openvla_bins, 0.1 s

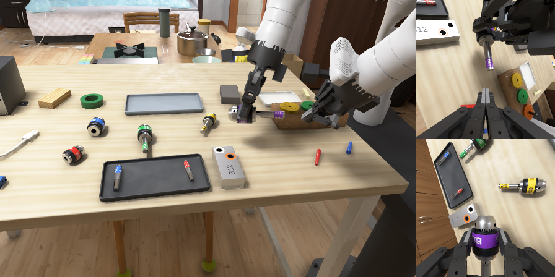R 85 -67 675, -34 92 20, 18 -14 97, 42. L 219 -50 621, -34 37 86, 23 -86 46, 0. Camera 413, 5 -83 -56

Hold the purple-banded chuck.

129 129 131 136 134 132 97 130 129 128 118 127 136 1
